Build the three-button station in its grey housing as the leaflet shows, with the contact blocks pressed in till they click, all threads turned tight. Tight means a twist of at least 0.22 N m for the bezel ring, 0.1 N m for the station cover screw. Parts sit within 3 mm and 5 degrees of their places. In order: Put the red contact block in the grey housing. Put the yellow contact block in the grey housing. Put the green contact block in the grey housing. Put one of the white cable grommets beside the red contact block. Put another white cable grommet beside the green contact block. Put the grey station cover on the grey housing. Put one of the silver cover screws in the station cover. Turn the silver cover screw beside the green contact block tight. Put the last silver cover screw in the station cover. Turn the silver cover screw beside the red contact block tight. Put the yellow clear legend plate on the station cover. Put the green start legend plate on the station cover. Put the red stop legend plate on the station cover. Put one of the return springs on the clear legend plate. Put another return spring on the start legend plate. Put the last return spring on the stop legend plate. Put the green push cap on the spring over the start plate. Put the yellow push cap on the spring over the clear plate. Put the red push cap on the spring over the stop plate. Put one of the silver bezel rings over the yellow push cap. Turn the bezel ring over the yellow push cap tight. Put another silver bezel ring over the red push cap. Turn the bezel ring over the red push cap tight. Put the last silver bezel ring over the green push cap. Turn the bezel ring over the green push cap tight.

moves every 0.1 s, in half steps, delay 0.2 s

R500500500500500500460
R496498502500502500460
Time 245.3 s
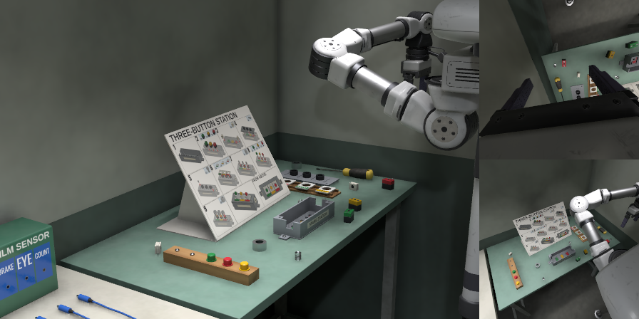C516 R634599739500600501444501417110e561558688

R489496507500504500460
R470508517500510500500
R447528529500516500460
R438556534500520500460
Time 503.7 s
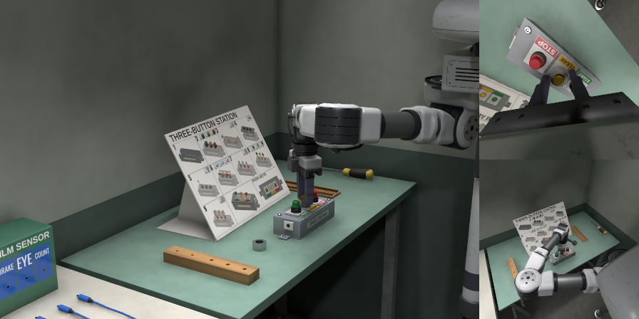C516 R546651674500600500551500414039e553578585

R500500500499374502500
R500500500499374502500
R500498500500372500500
R500500500500372500500e502492501
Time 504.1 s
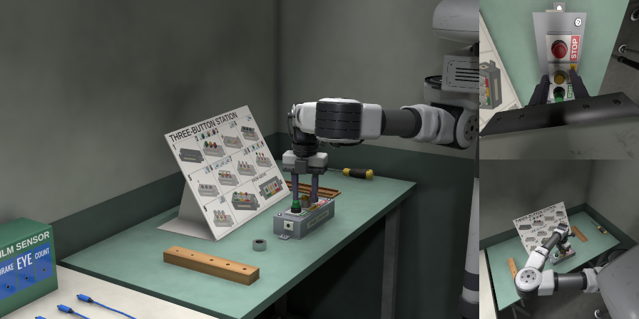C516 R546651674500600500599500486039e553575586

R500500500500372500500
R500500500499372502500
R500500500499372502500
R500500500500374500500
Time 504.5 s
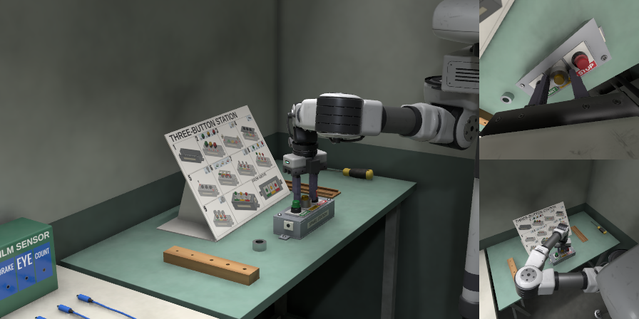C516 R546650674500600500573500569039e554572586

R500500500500374500500e502492501
R498500499500372500500
R500500500499372502500
R500500500499372502500
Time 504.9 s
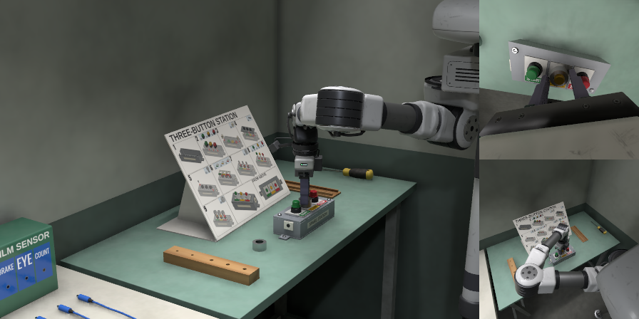C516 R545651674500600500492500600039e554570587

R502500501500372500500
R500500500500376500500
R500500500500390500500
R500500500500410500485e502488504
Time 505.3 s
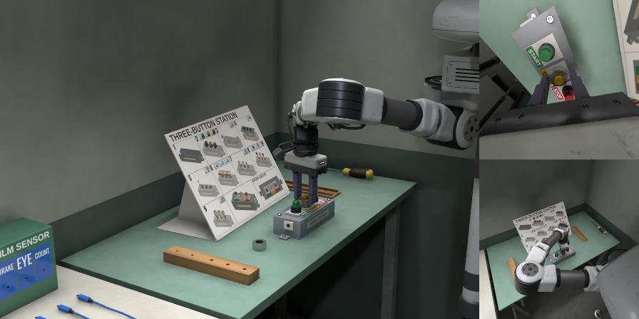C516 R546651674500600500418500557039e554566588

R501500498498446499500
hold
R500500500500496500500
hold
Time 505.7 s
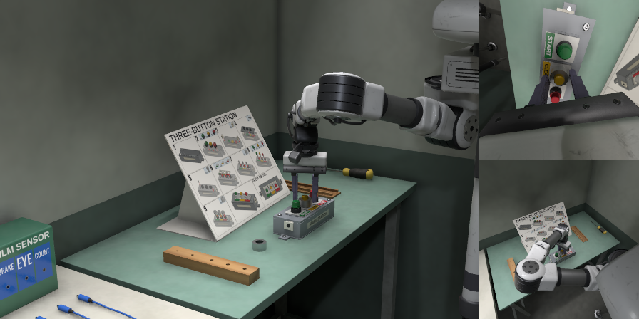C516 R546650674500600500402500518034e555564589

hold
R500500500500506500500
R500500500500534500500
R500500500500568500500
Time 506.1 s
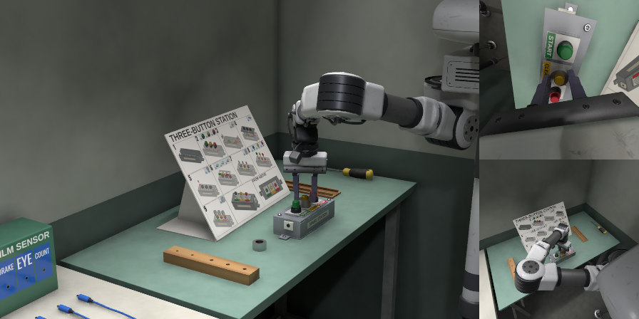C516 R546650674500600500402500518034e555564588

R499500502500598500500
R500500500500616500500
R500500500501624498500e498524490
R500500500501628498500
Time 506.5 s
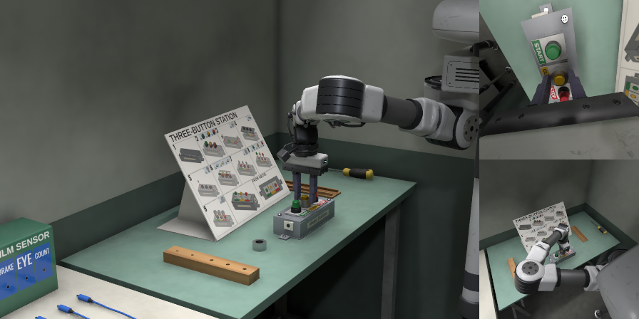C516 R546651674500600500430500572034e554566588

R500500500501628498500
R500500500501628498500
R500500500501628498500
R500500500501628498500
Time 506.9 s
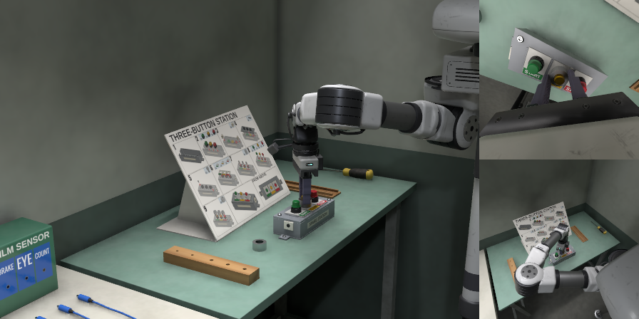C516 R546651674500600500512500599034e554570587

R500500500503628500500
R500500500503628500500
R500500500501628498500e499522492
R500500500501626498500
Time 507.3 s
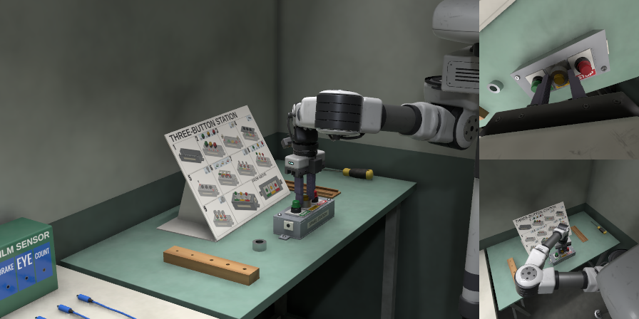C516 R546651674499600500585501552034e553573586

R500500500501626498500
R500500500501628498500
R500500500500628497500
R500500500500628497500
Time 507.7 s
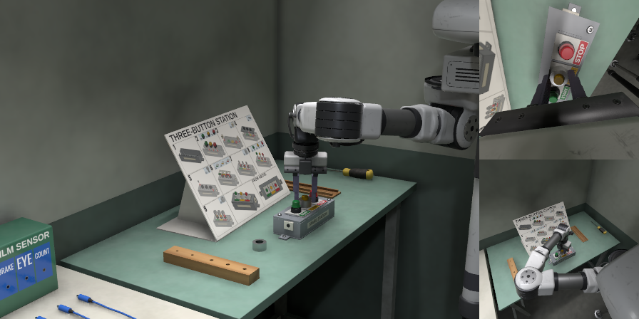C516 R546651674499600500594501466034e553576585

R500500500500628497500
R500500500498628499500
R500500500500628500500
R500500500500628500500
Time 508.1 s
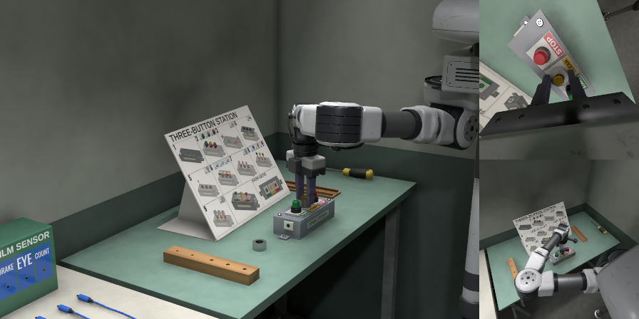C516 R546651674500600500522500402034e553578585

R499500502500628500500e497514503
R499500502500628500500
R499500502500628500500
R499500502500626500500
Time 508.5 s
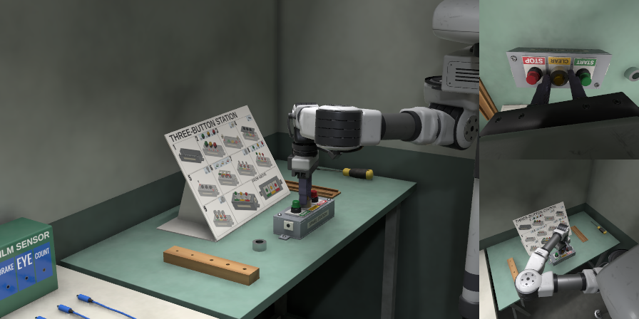C516 R546651674500600500447500415034e553580585

R499500502501612498500
R499500502501590498510
R499500502500554500506
hold
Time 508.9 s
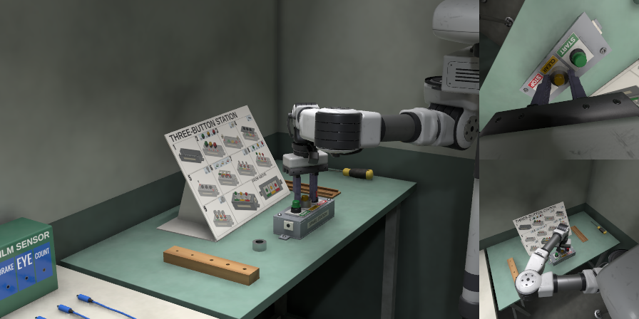C516 R546651674500600500403500477034e553581585

hold
hold
hold
hold
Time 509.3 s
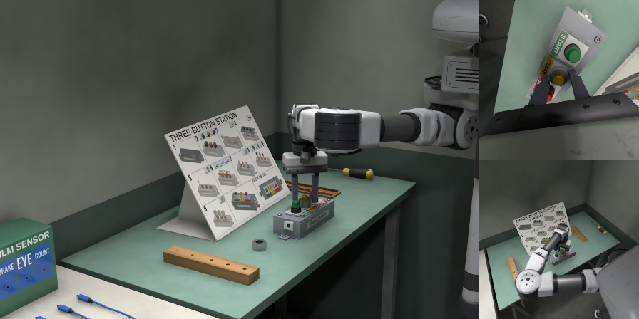C516 R545651674500600500401500486040e553581585

hold
R500500500500472500500
R500500500500440500500
R500502500500408500500
R500502500500388500500e500502500
R500502500500378500500
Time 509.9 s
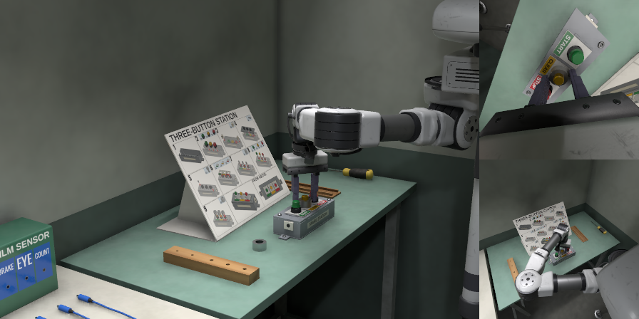C516 R545651674500600500408500460040e553580585

R500502500500378500500
R501502498500378500500
R500500500500380500500
R500500500499396502500
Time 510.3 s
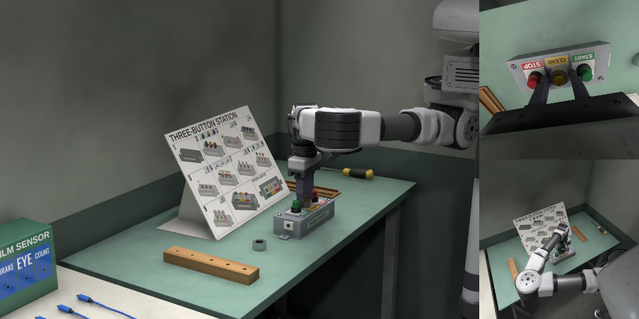C516 R546651674500600500468500405040e553580585

R500502500499418502484
R500502500500452500500
hold
hold
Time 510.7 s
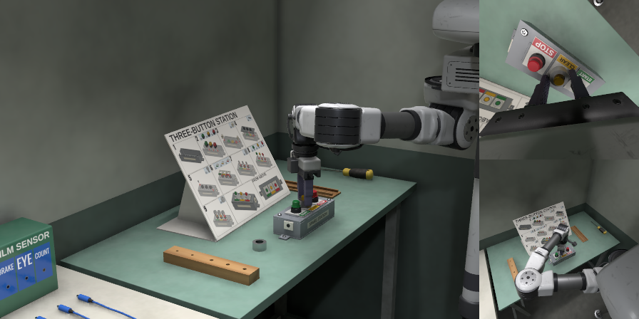C516 R546652674500600500534500406040e553578585

R500500500500506500500
R500500500500530500500
R500500500500558500500e499510502
R500500500500590500500
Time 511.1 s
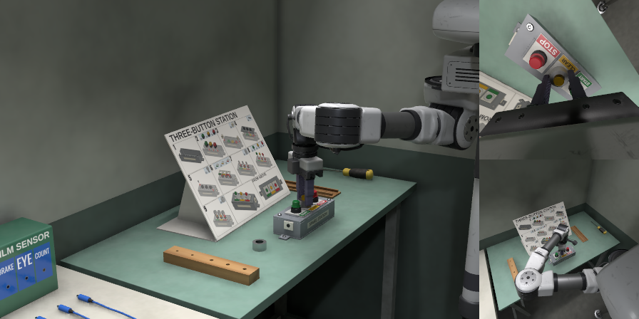C516 R546652674500600500535500406034e553578585

R500500500501610498500
R500500500501620498500
R500500500501622498500
R500500500501624498500
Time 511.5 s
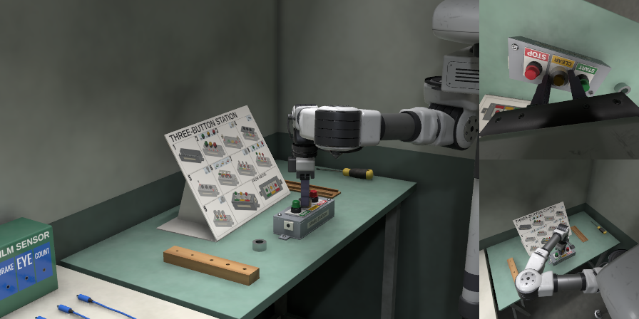C516 R546652674500600500471500404034e553580585

R500500500501622498500
R500500500500606500500
R500500500500584500500
R500500500500552500500
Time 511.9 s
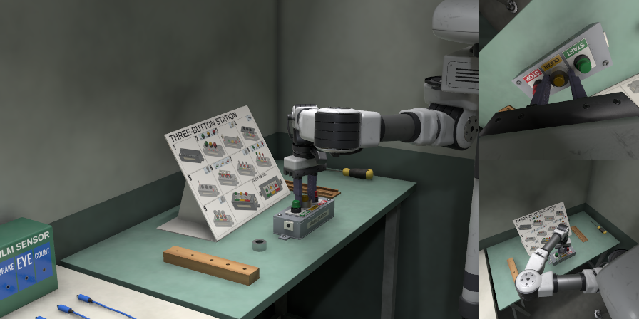C516 R546652674500600500410500457033e553581585

hold
hold
hold
R500500500500502500510
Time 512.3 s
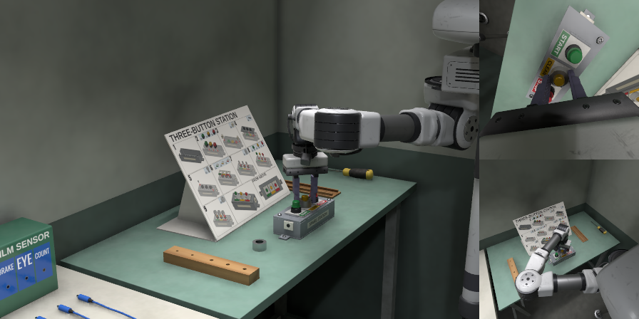C516 R546652674500600499401500485034e553581585

R500500500500502500506
hold
hold
hold
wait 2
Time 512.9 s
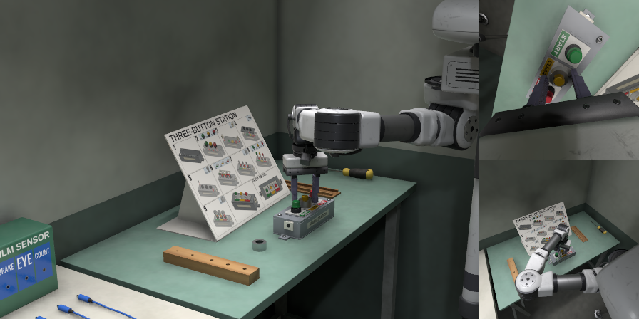C516 R546652674500600499401500486040e553581585

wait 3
R498484499
R498466499500498500500
R494442492500490500500
R484428481500476500513
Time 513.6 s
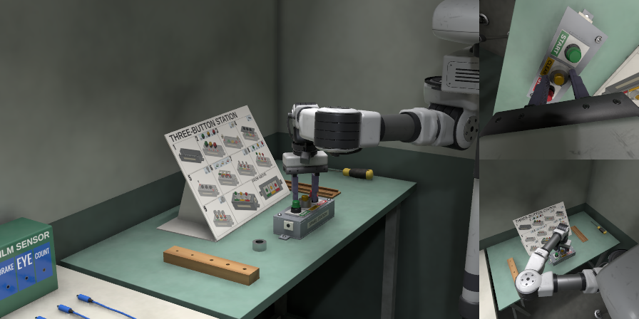C516 R545649674500600499401500486040e553579585

R470444464500450500500
R457472448500428500500
R448492438500412500500
R442498432500404500500
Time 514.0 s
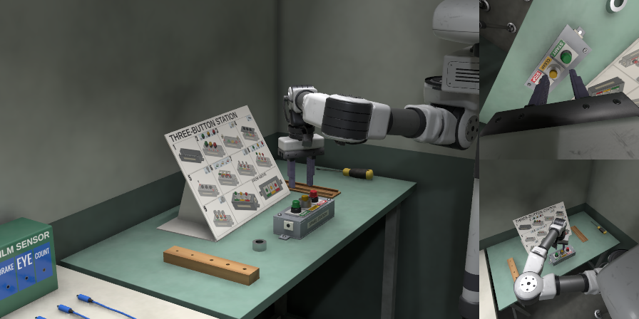C516 R540638667500600500410500456040e558573579

R442500430500402500500
R442502430499402502500
R443504431499402502500
R443510431500402500500
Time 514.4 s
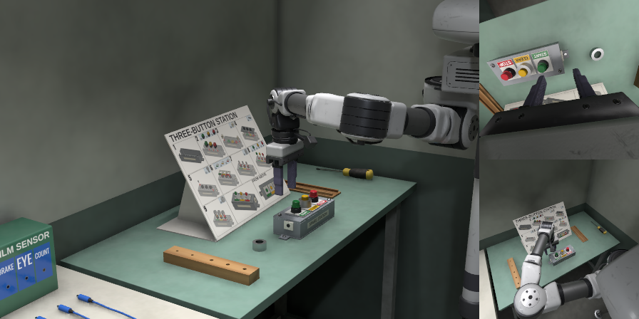C516 R527638651500600500467500406053e566571571

R445532432500406500500
R449560436498412499500
R461582454497434500500
R473588470499456502500
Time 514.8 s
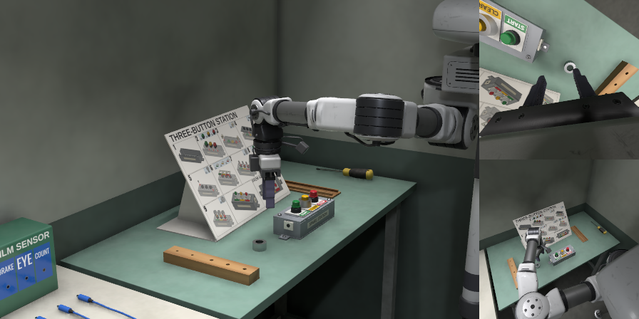C516 R517644639501600500524500403053e570572567

R488568487500478503500
R497540495
R500514500
R502504501500500500500
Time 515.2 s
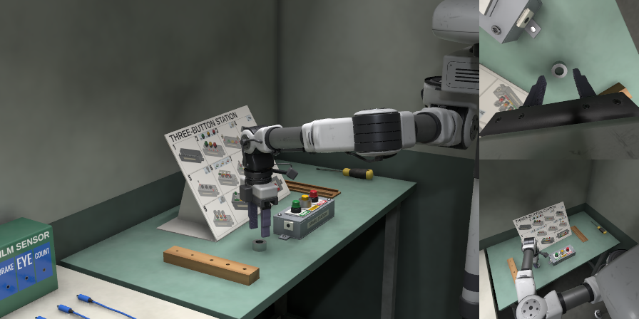C516 R514658635500600500543500410053e569578567

hold
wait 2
R500512500
R500524500
R500530500
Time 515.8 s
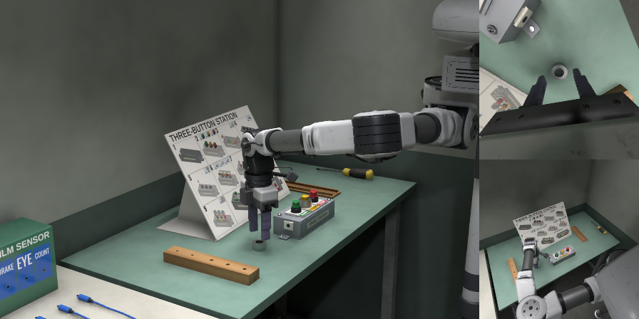C516 R514658635500600500544500410053e569579567

R500528500
R500522500
R499514502
R499506502
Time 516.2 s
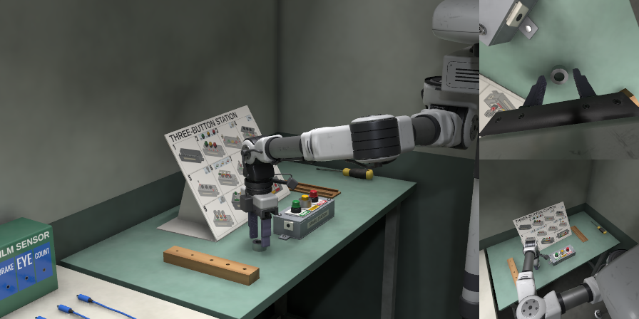C516 R514664635500600500544500410053e568582567

R500502500
hold
R500500500500500500462
R500500500
hold
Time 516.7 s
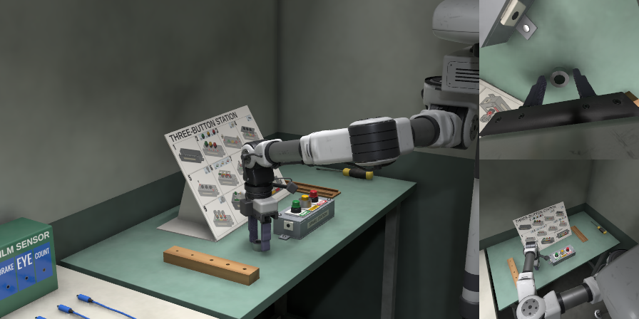C516 R514665635500600500544500410053e568582567

hold
hold
hold
hold
hold
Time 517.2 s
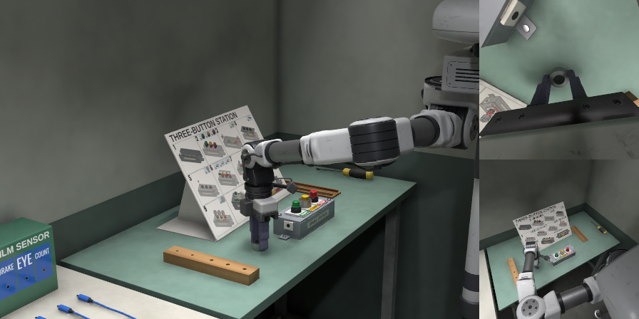C516 R514665635500600500544500410034e568582567

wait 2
R500486500e503502497
R500468500500498500500e505490497
R503436505500488500500
R509410511498474499500
R518396523500450500500
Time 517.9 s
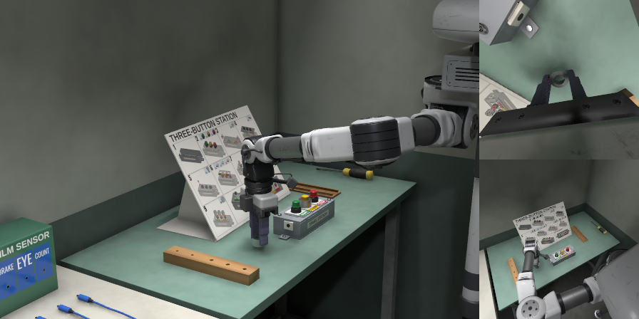C516 R514656636500600500548500413034e569580567

R525408532500430500500
R533440538498416499500
R535472543498408499500
R533492544500406500500
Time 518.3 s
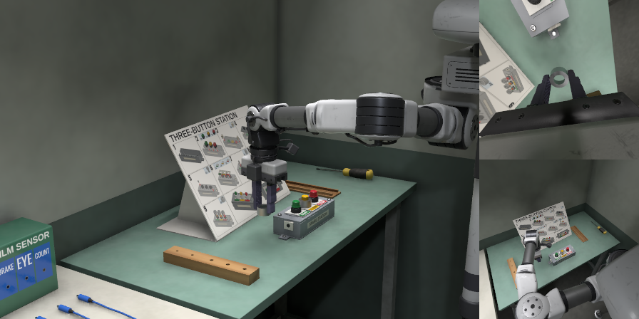C516 R519641641500600500580500440034e570568569

R533498544500404500500
R535500543500404500500e487486518
R535500543500404500500e484506513
R535500543500404500500e483504514
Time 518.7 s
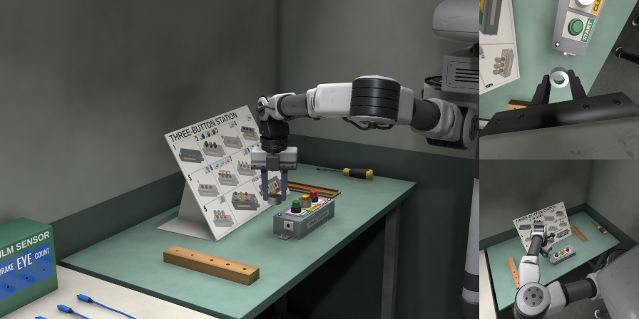C516 R526640650500600500600500502034e568562573

R535500543500404500500e483494520
R536500544500404500500e480506517
R536500544500406500500e479506522
R533500544500406500500e480492527
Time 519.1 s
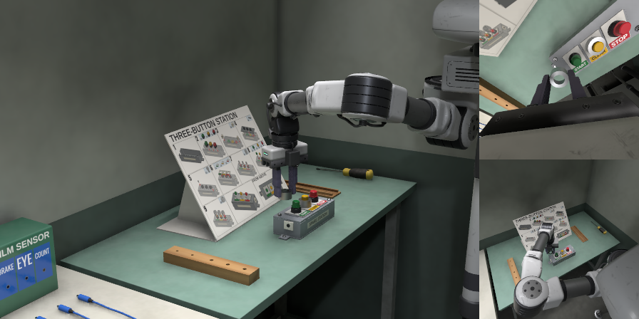C516 R533640659500600500577500564034e564563576

R533500544500404500500e477504525
R533500544500404500500e475508526
R535500543500404500500e479494532
R533500541499404502500e476502532
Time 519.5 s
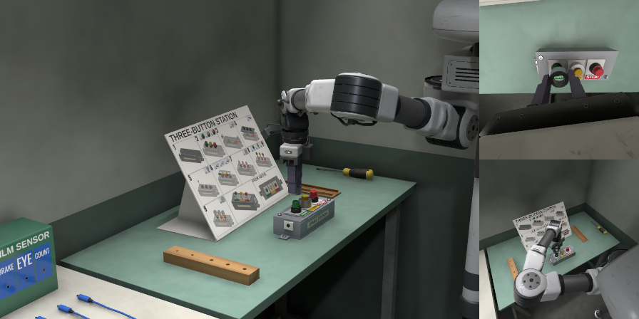C516 R540640668500600501521499598034e559564582

R535500543499404502500e474508533
R535500543500404500500e476498540
R533500541500406500500e482478543
R529500537500418500500e480496536
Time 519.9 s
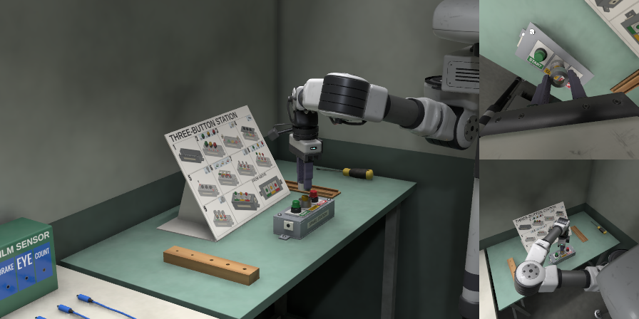C516 R547640677499600500455500589034e555563589

R524502531500434500500e478518526
R516508519500458500500e483522517
R508514509500478500500
R503516503
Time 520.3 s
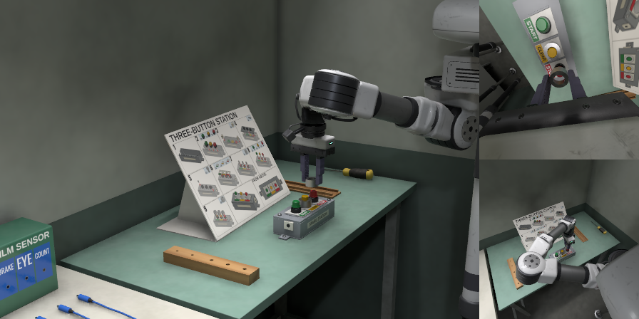C516 R552641683499600500420499559034e551564595

R500514500
R500510500
R500504500
hold
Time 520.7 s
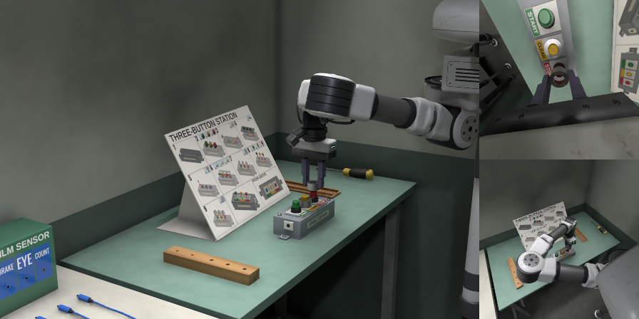C516 R552644684499600500418500557034e550566595

hold
R500500500500498500500
hold
hold
R500508500
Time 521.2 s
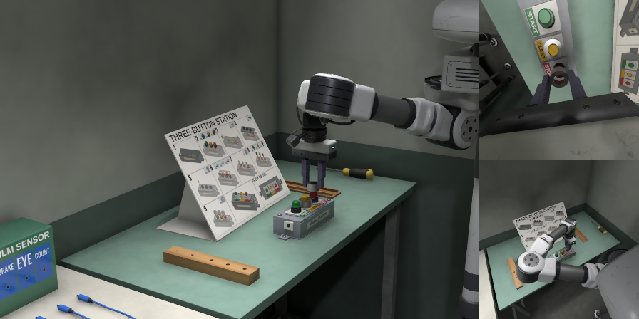C516 R552644684499600500417499556034e550566596

R500518500
R502524501
R502524501
R500516500
